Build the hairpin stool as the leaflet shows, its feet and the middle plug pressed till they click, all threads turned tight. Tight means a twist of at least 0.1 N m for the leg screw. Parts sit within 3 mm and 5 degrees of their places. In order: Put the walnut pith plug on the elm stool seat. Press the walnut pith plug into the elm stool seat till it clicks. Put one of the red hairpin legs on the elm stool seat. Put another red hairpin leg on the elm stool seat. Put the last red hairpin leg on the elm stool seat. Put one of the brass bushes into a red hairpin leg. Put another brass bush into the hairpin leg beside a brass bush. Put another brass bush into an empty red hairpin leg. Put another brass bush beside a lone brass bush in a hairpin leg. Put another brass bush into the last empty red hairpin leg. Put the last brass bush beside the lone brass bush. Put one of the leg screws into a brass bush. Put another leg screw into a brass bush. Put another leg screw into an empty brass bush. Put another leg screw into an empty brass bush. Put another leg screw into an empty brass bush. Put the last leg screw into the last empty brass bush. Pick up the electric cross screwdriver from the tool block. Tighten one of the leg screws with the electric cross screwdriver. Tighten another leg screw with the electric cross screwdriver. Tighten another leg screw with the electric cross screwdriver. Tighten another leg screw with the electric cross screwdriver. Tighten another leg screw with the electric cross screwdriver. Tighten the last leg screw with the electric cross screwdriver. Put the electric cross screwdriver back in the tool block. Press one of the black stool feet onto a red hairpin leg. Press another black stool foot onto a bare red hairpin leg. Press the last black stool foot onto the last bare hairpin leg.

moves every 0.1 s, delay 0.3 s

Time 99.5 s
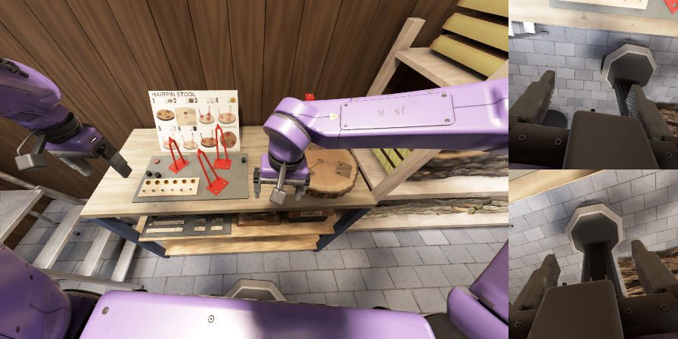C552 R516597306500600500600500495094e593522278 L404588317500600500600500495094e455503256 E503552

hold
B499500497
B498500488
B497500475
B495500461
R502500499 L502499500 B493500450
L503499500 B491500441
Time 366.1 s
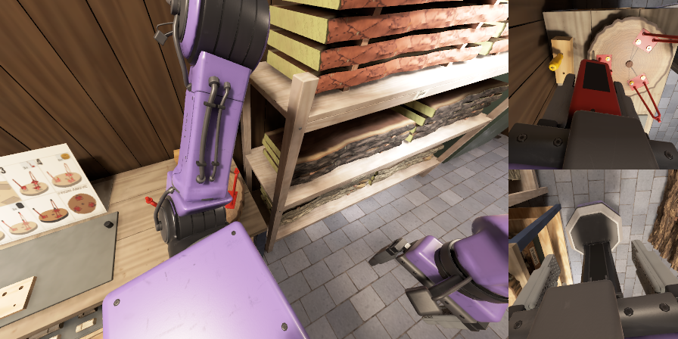C549 R572598262500600500554500416094e593523183 L460560392500600500521500402046e491509314 E558549

B493500498
B482500494
L498498498500500500500 B469500490
B457501486
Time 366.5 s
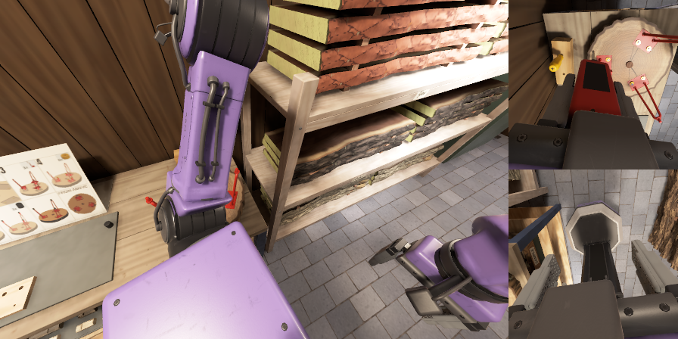C549 R572598262500600500554500416094e592523182 L460560392501600500521500402046e491509313 E558549

B447501483
L496497496 B440501482
B435501482
B434501480
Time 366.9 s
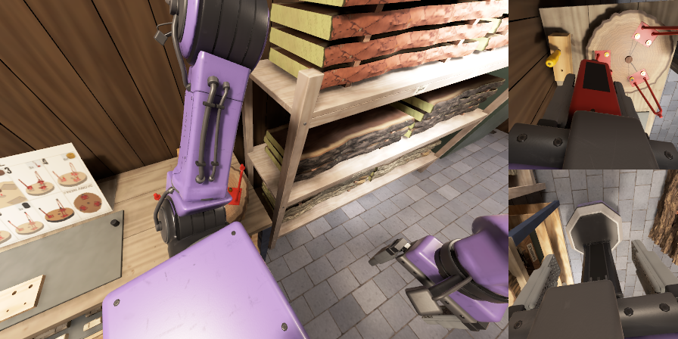C549 R572598261500600499554500416094e589523180 L460560392500600500521500402046e489509311 E558549

L500499500 B436501480
B440501482
B447501484
B457501487
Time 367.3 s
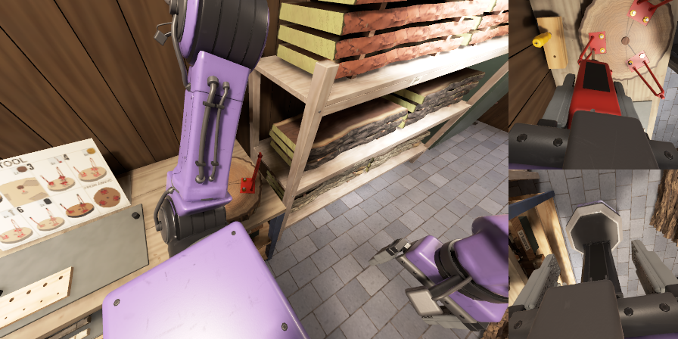C549 R572598262500600500554500416094e590524180 L460560392500600500521500402046e489509312 E558549

B469500491
B482500495
B494500500
B500500508
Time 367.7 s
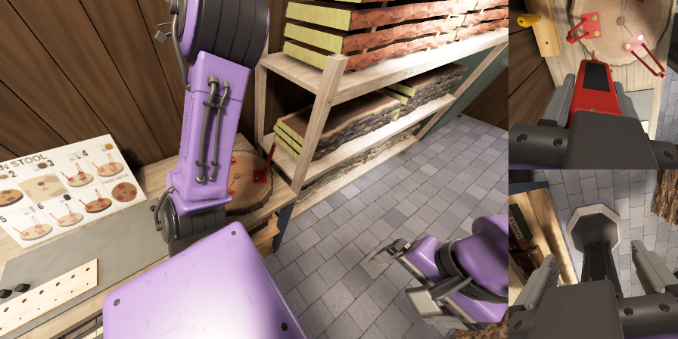C549 R572598262500600500554500416094e593524183 L461560392501600501521500402046e491509314 E558549

B502500521
L499499499 B502500535
B502500548
R496499500 B502500558
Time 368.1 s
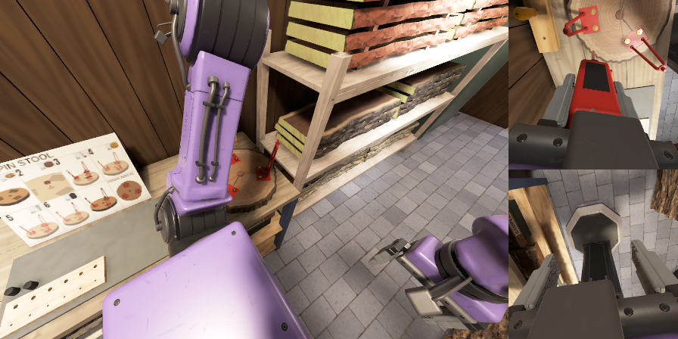C549 R572598262500600500554500416094e593524184 L460560392500600500521500402046e490509314 E558549

L497499500 B502500566
R500500501 B502500572
B503500576
L499498499 B503501579
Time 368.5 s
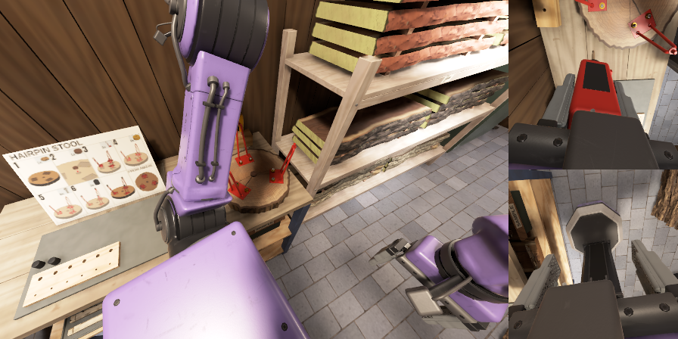C549 R572598262500600500554500416094e593524183 L460560392500600500521500402046e491509314 E558549

B503500579
B503500577
B503500572
B503500566
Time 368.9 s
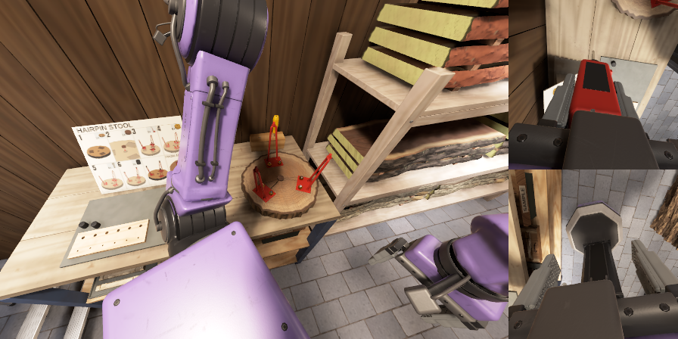C549 R572598262500600500554500416094e594523186 L459560392500600500521500402046e488509314 E558549

B502500557
L502498498 B502500547
B502500536
R501500498 L502499499 B501500523
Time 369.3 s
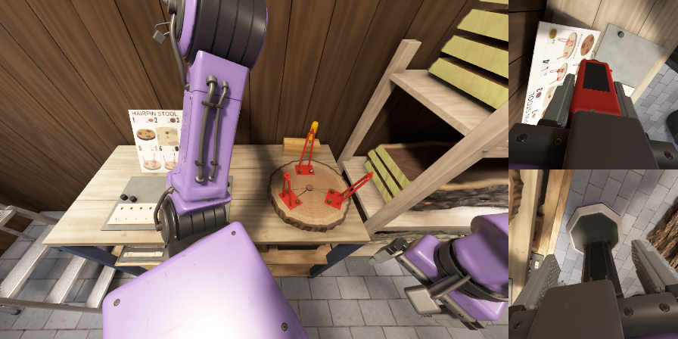C549 R572598262500600500554500416094e594523185 L459560392501600500521500402046e489509313 E558549

B500500510
L503498499
hold
hold
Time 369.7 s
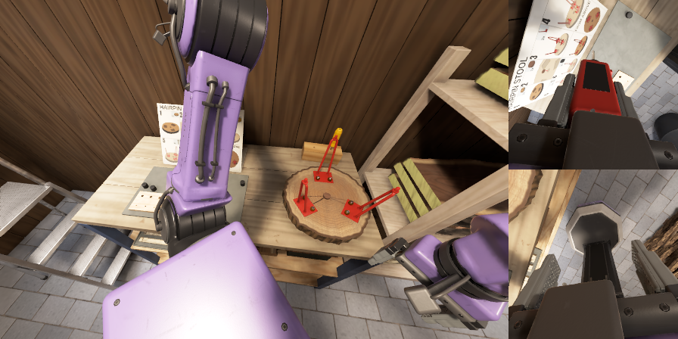C549 R572598262500600500554500416094e593524183 L460560392501600500521500402046e491509313 E558549

hold
hold
L518499496500502500500
L538500492500503500500
